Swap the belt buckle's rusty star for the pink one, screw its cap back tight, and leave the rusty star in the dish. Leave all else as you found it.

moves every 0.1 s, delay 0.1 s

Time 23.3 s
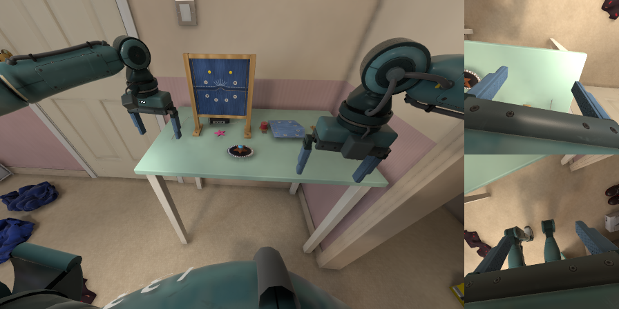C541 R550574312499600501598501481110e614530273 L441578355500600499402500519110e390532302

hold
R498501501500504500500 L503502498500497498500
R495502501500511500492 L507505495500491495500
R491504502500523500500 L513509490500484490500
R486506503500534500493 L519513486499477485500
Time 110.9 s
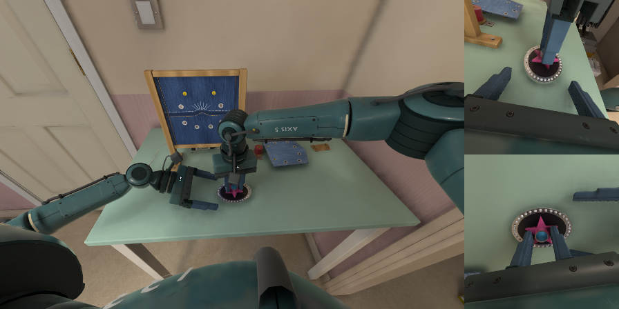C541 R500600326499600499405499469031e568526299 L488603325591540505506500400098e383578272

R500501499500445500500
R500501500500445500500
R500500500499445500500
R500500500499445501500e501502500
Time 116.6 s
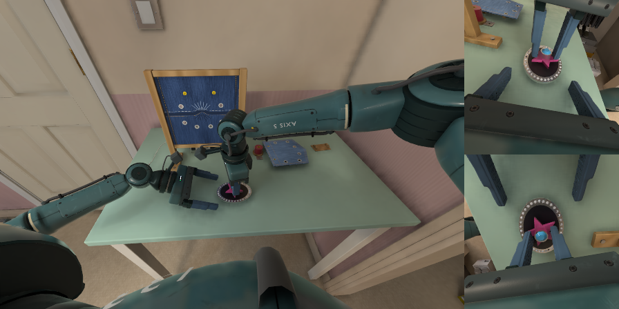C541 R500600326500600500469500595031e566520298 L488603325591540505506500400098e383578272

R499500500500445500500
R500500500500445500500
R500500500499445500500
R500500500499445500500
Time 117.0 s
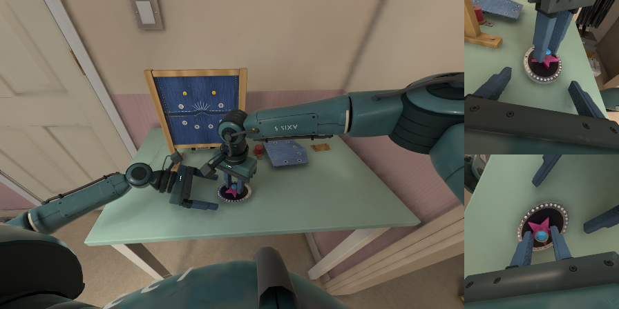C541 R500600326500600500411500546031e568524299 L488603325591540505506500400098e383578272

R500500500499445500500
R500500500500445501500
R500500500500445501500
R500500499500445501500
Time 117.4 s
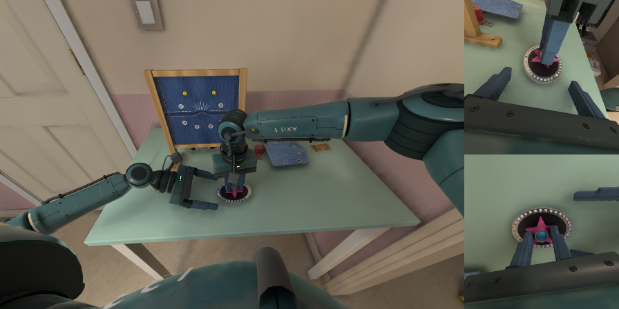C541 R500600326500600499402500478031e568527299 L488603325591540505506500400098e383578272

R500500500500445500500
R500500500500445500500
R499500500499445500500
R500501500499445500500e500502500
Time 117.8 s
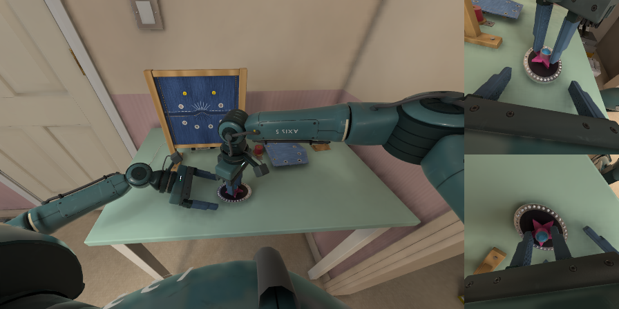C541 R500600326500600500455500411031e569529299 L488603325591540505506500400098e383578272

R500501500500445500500
R500500500500445500500
R500500500499445501500
R500500500499445501500
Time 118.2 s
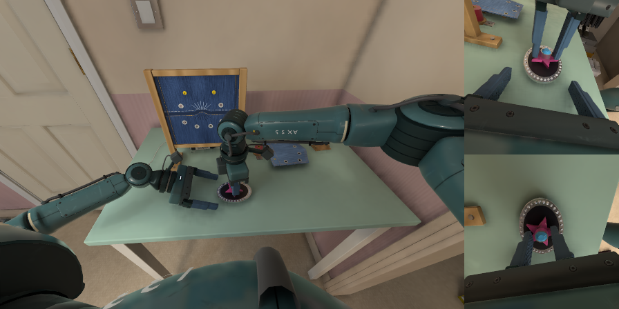C541 R500599326500600500532500405031e569530299 L488603325591540505506500400098e383578272

R500500500500445500500
R500500500500445500500
R500500500499448500500
R500500500499462500500
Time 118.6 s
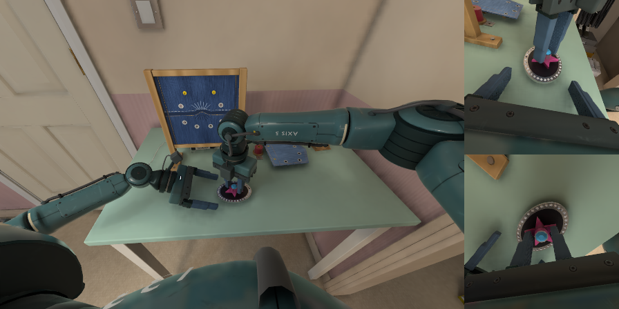C541 R500599326500600500590500456031e570532299 L488603325591540505506500400098e383578272

R500500500500478500500
R500500500500491500500
hold
hold
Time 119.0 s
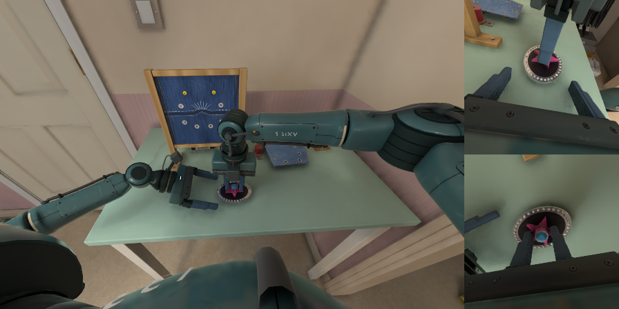C541 R500599326500600500600500493031e570533299 L488603325591540505506500400098e383578272

R500500500500500500469
hold
hold
hold
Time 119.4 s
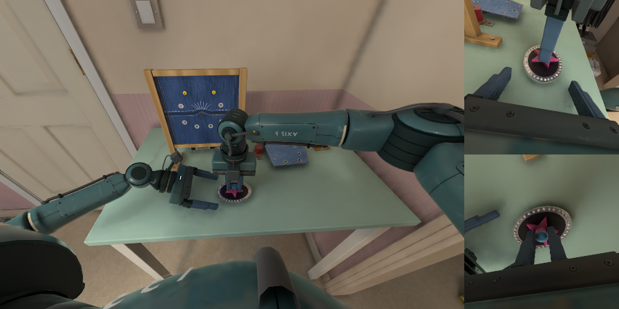C541 R500599326500600499600500493021e570533299 L488603325591540505506500400098e383578272

hold
hold
R500502500500509500500
R500503500500519500500
R500503500500535500500e499496500
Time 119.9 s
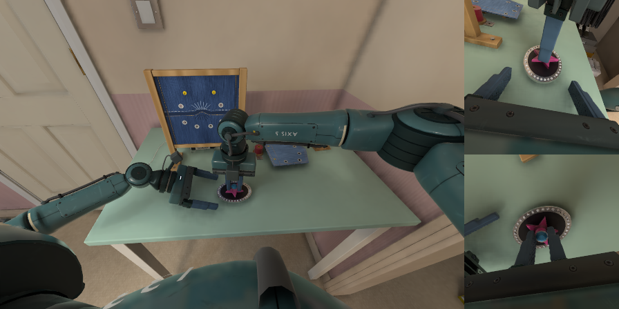C541 R500599326500600499599500485021e570533299 L488603325591540505506500400098e383578272

R500503500501548500500
R500503500501555500500
R500503500501557500500
R500503500500557500500
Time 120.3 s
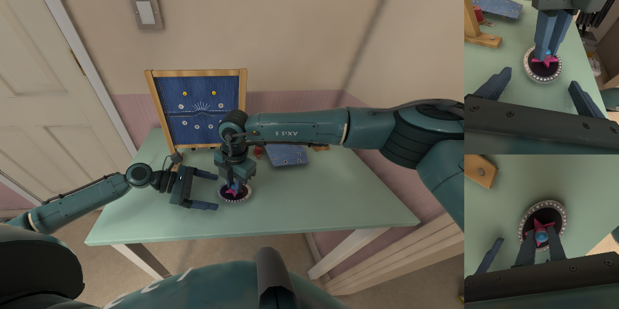C541 R500600326500600500568500427021e570532299 L488603325591540505506500400098e383578272

R500503500500557499500
R500503500501557499500
R500503500501557499500
R500503500501557500500
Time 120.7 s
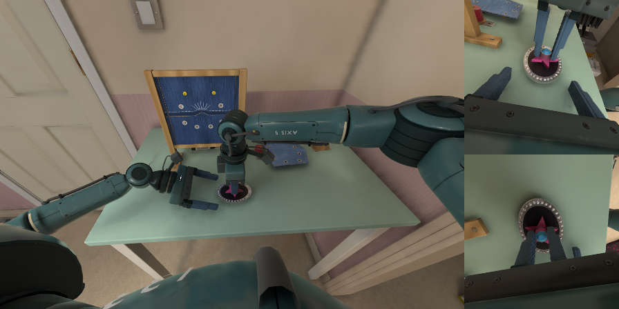C541 R500600326500600500494500400021e569531299 L488603325591540505506500400098e383578272

R500503500501557500500
R500503500500557499500e496494500
R500503500500557499500
R500503500501557499500
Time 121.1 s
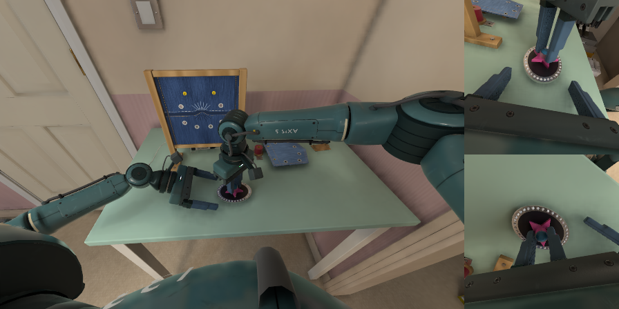C541 R500600326500600499423499436021e569529299 L488603325591540505506500400098e383578272

R500503500501557499500
R500503500500557499500
R500503500500557499500
R500503500500557499500
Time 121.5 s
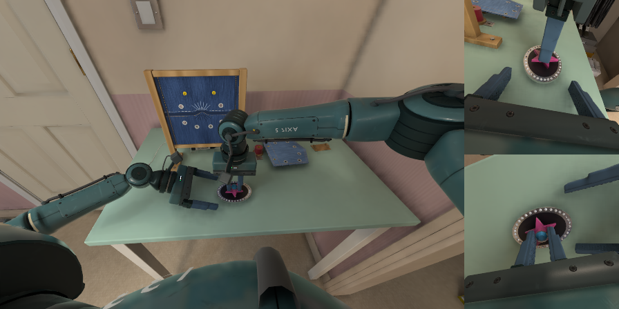C541 R500600326499600499401499511021e568527299 L488603325591540505506500400098e383578272

R500503500500558499500
R500503500500558499500e495491499
R500503500500557499500
R500503500500557499500
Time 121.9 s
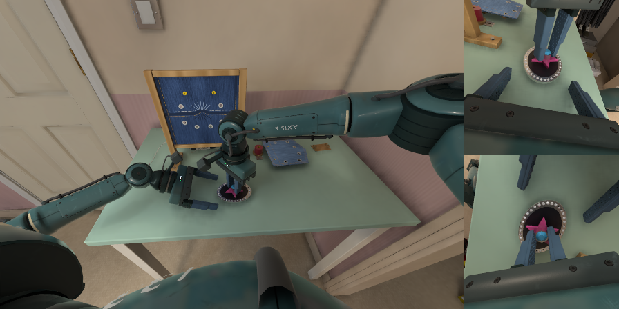C541 R500600326499600499432500574021e567524299 L488603325591540505506500400098e383578272

R500502500500554499500
R500501500500540499500
R500501500500524499510
R500500500500511500509
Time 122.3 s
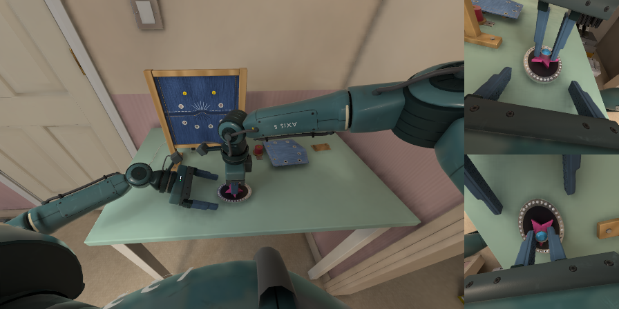C541 R500600326500600499501501600021e566520298 L488603325591540505506500400098e383578272

R500500500500504500500
hold
hold
hold
R500500500500484500500
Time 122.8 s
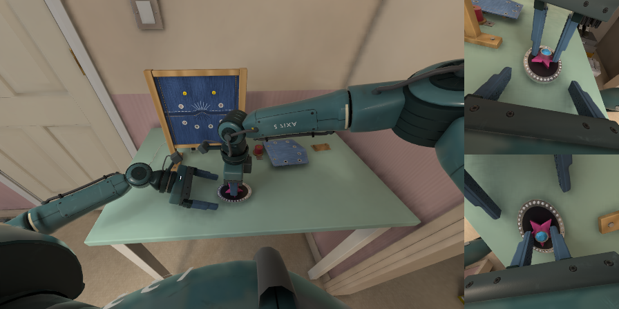C541 R500600326500600499507501600030e566520298 L488603325591540505506500400098e383578272

R500500500500468500500
R500500500500457500500
R500500500500451500500
R500500500499448500500
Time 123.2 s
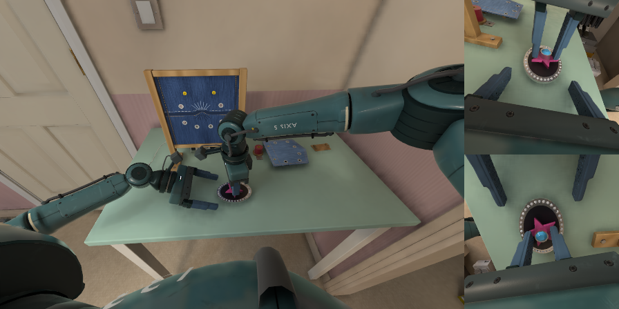C541 R500600326500600500470500595030e567522298 L488603325591540505506500400098e383578272

R500500500499448500500
R500500500500448501500
R500500500500448501500 L502500500
R500500500500448500500 L510501501
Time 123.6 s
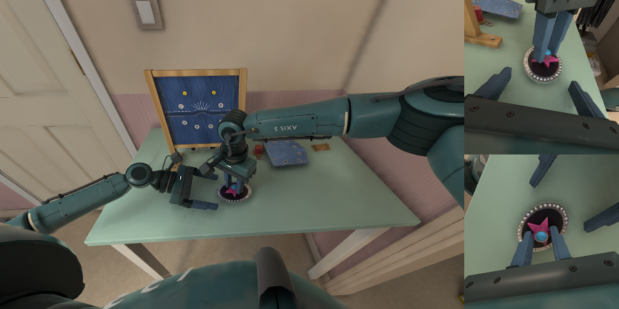C541 R500600326500600499418500557030e568525299 L488603325591540505506500400098e383578272

R500500500500448500500 L519502502500500500494
R500500500500448500500 L523502502
R500500500499448500500 L522501501
R500500500499448500500 L520500501
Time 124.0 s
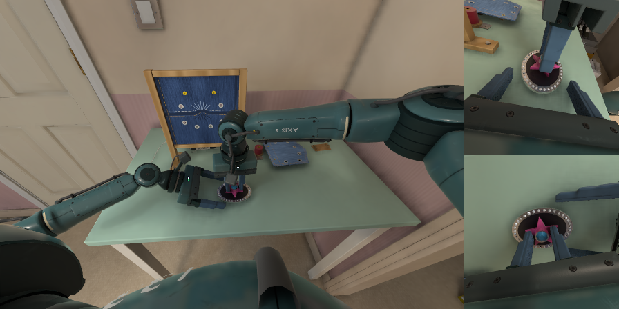C541 R500600326500600500403500477030e569527299 L495604326591540505505500400092e387581276

R500501500500450500500 L517500501
R500500500500463501500 L511500501
R500500500500479501500
R500500500500491500500
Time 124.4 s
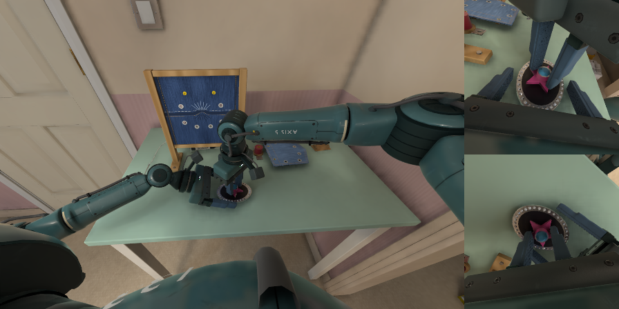C541 R500600326500600500438500422030e569530299 L502604326591540505506500400092e391585279

hold
hold
R500500500500501500470 L500500500500500500460
L500500500500500500460
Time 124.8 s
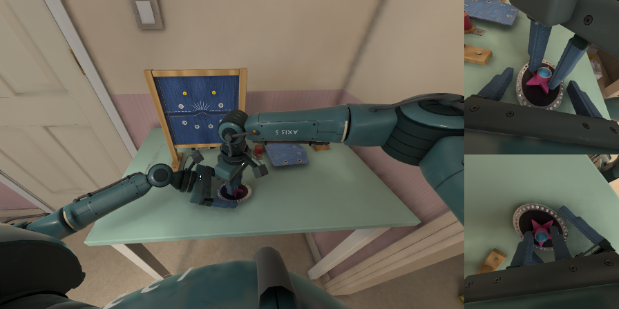C541 R500600326500600500444500417030e569530299 L502604326591540505506500400092e391585279

L500500500500500500460
L500500500500500500460
L500500500500500500490
L500500500500500500490
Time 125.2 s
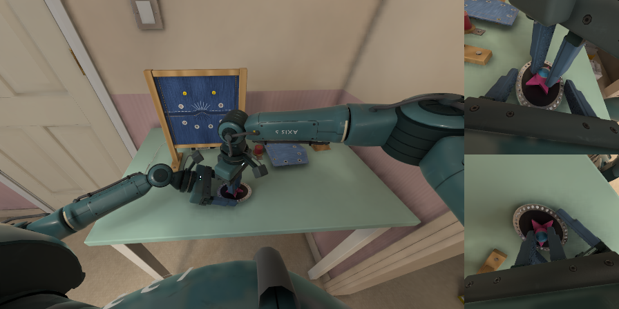C541 R500600326500600500444500417021e569530299 L502604326591540505506500400079e391585279

L500500500500500500490
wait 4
R500500500500508500500e498496500
R500500500500518500500
R500500500500535500500
R500500500500549500500
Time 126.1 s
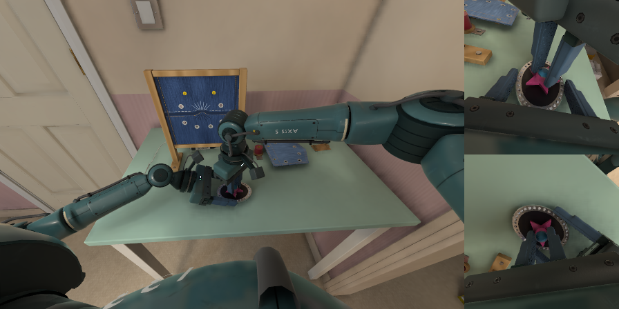C541 R500600326500600500430499428021e569529299 L502604326591540505506500400079e391585279

R500500500500556499500
R500500500501557499500
R500500500501558499500
R500500500500556500500
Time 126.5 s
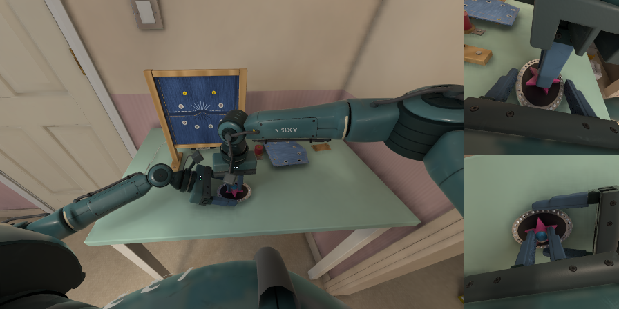C541 R500600326500600499401500489021e569527299 L502604326591540505506500400079e391585279

R500500500500543500500
R500500500500529499500
R500500500500522499500
R500500500500521499500e497493499
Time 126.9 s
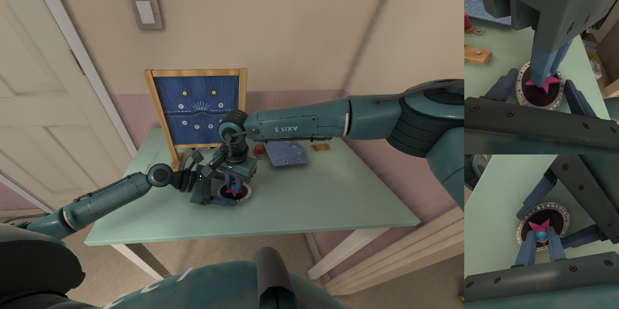C541 R500600326499600500413500550021e568525299 L502604326591540505505500400079e391585279

R501500500500520500500
R501500500500519500500
R501500501500516500500
R500500501500512499500
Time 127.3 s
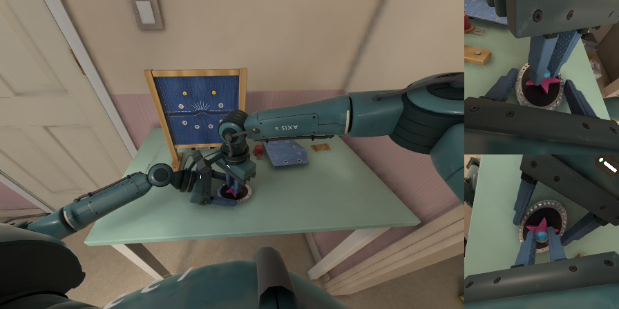C541 R500600326499600500433500574021e568523299 L502604326591541504505500400079e391585279

R500500500500507499500
hold
hold
R500500500500501500519 L500500500500499500519
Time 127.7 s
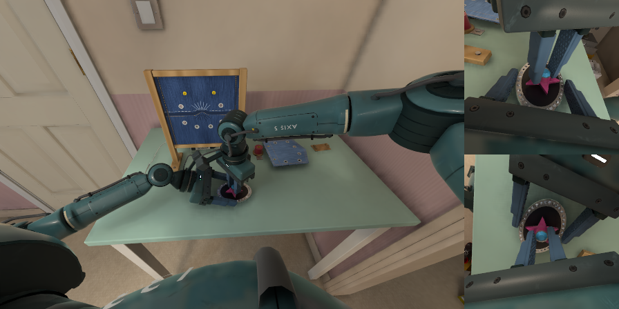C541 R500600326500600500439500579021e567523299 L502604326591540504505500400079e391585279

hold
hold
hold
R500497500 L497500500
